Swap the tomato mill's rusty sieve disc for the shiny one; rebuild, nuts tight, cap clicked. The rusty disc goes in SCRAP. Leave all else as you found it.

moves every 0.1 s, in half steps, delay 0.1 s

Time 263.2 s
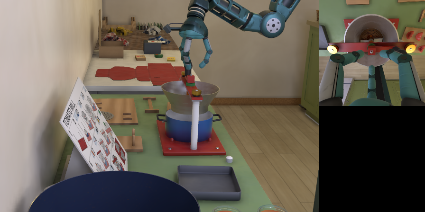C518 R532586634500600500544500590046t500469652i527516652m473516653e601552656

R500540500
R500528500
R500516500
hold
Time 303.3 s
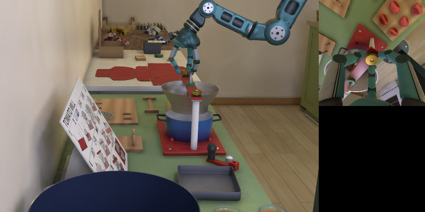C518 R529598667500600500598500517036t500473652i523513652m477513652e609559664

R500500500500484500500t500504500i495497500m503498500
R500500500500466500500t500504500i500500499m503498500
R500502500500436500500t500499500m503498500
R502502499499412498500t500501500i498499499m499500500
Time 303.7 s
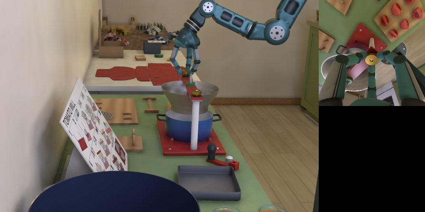C518 R529598667500600500596500529029t500477653i519511653m481511652e609559664

R500500500499400498500t500509496i488493495m509495496
R498498501500396500500t500518492i479488489m519489489
R498498501498396501500t500523488i473484483m525485483
R498498501498400501500t500521489m524486484
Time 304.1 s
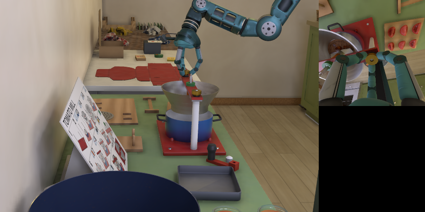C518 R529599667501600500557499582025t500478652i518511652m483510652e602555668

R498494501498422501500m523486485
R497492499500448500500
R499492498500474500500
hold
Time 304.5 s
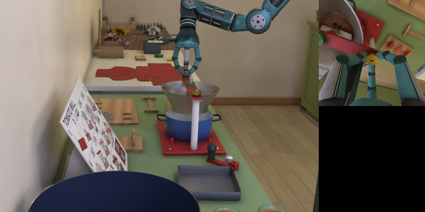C518 R529599667501600500502500600024t500479652i518510652m483510651e593550671

hold
R499494498t500515493i479488489m518490490
R499494498501504502500t500505498i493496497m506496497
R499496498501516502500t500499500i501500500m499500500
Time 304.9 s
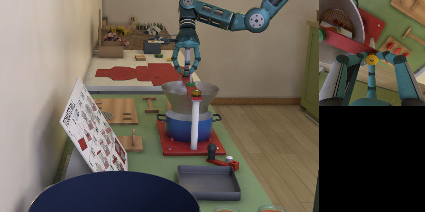C518 R529599667501600499500501600024t500479652i518510652m483510651e593550671

R499498498500536500500t500499500
R500500500500570500500t500498500i501501500m499501500
R501502502500600500500t500498499i502501499m499501499
R503502501500614500500t500497499i503501499m498501499
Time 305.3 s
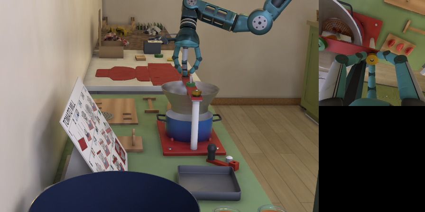C518 R529598667500600500526500597029t500477652i520511652m481511652e597552670

R502500499500616500500t500498500
R501500497500616500500t500499500i501501500
R501500497500608500500m499501501
R499500498501570502500t500499500i501501501m498501501
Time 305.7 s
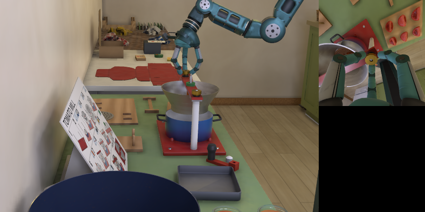C518 R529598667500600500588500547034t500474652i522513651m479512651e607558666

R499500498501528502500t500499501
Rm498501501
Rt500499501
Rt500502500i498499500m501499500
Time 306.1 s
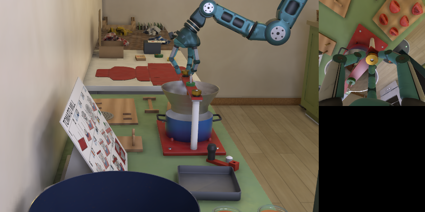C518 R529598667499600500599501517036t500473652i523513652m478513652e610559663

Rt500505500i496498500m504498500
R500500500499496498500
R500500500500484500500t500505500i496498500m504498500
R501500502500466500500t500501500i496498500m504498500
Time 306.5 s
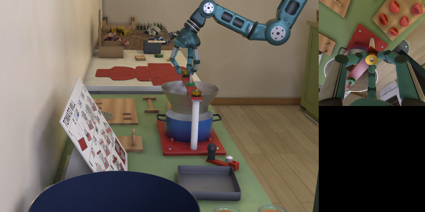C518 R529598667500600500598500518030t500477653i521512652m480512652e609559664

R501500502500436500500i500500499m504498500
R500500500499412498500t500502499i499499499m501500499
R500500500500400500500t500511496i489494495m509495495
R500500500500396500500t500519491i479488489m519489489
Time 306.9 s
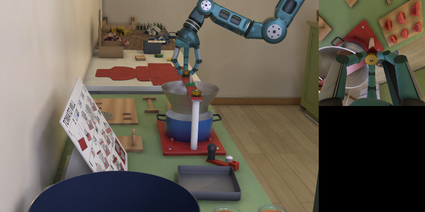C518 R529599667500600500578500563028t500477653i520512652m482510652e604557667

R500500500500396500500t500524488i473484483m525486484
R500500500500400500500i474485484
R500496500498422501500
R500494500499448498500
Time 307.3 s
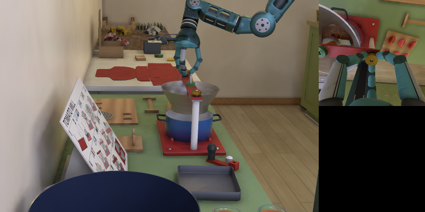C518 R529599667500600500524500597024t500479652i518510652m483510651e597552670

R502494499499474498500
hold
hold
R500486500500508500500
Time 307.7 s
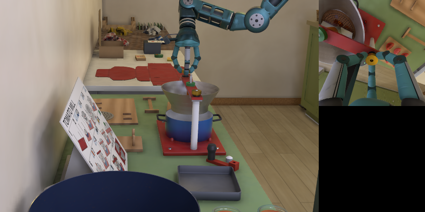C518 R529598667500600499500501600024t500479652i518510652m483510651e593549671

R500472500500516500500
R502458499501516502500
R502454499500512500500
R500468500500506500500
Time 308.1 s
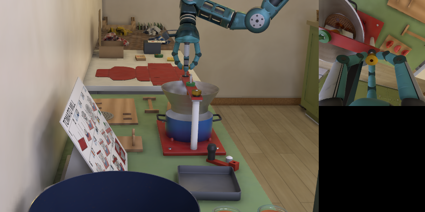C518 R529593667500600500508500600024t500479652i518510652m483510651e593550671

hold
hold
hold
hold
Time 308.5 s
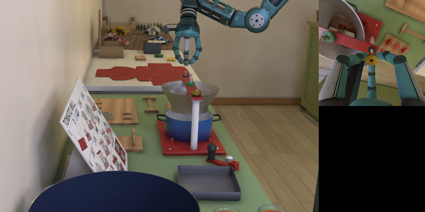C518 R529589667500600499510501599024t500479652i518510652m483510651e593549671

R500498500
R498498501
hold
Ri476484485m524485485
Ri476484485m524485485
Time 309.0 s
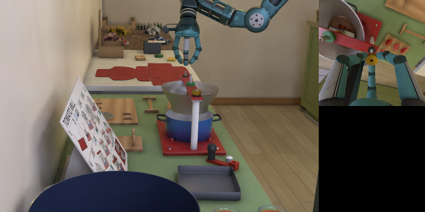C518 R529589667500600499510501599024t500479652i518510652m483510651e592549671

Ri476484485m524485485
Ri476484485m524485485 B501500499
Ri476484485m524485485 B505500493
Ri476484485m523485485 B513500482
Ri476484485m523485485 B522499467
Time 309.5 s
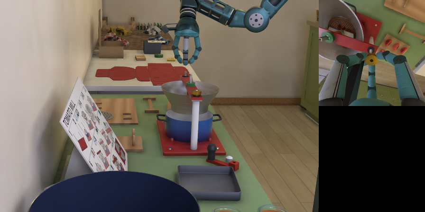C518 R528589669500600500511500599024t500479652i518510652m483510651e592549671

Ri476484485m523485485 B532499453
R493504503499502498500i476484485m523485485 B540498442
Ri476484485m523485485 B546497434
Ri476484485m523485485 B550497426
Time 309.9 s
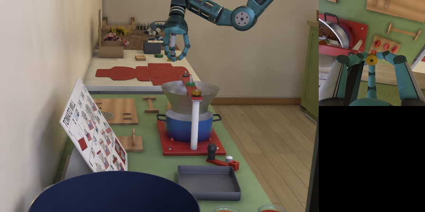C518 R514589691500600499529500596024t500479652i518510652m483510651e578549684

R500500504i476484485m523485485 B553496424
R502498504i476484485m523485485 B555496422
Ri476484485m523485485 B554496422
Ri476484485m523485485 B551496428
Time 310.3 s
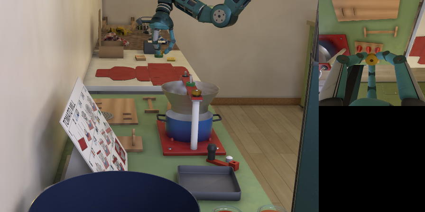C518 R503589720500600499547501588024t500479652i518510652m483510651e566549698

Ri476484485m523485485 B547497433
R504498498i476484485m523485485 B542497442
Ri476484485m523485485 B534498452
Ri476484484m523485485 B526499463
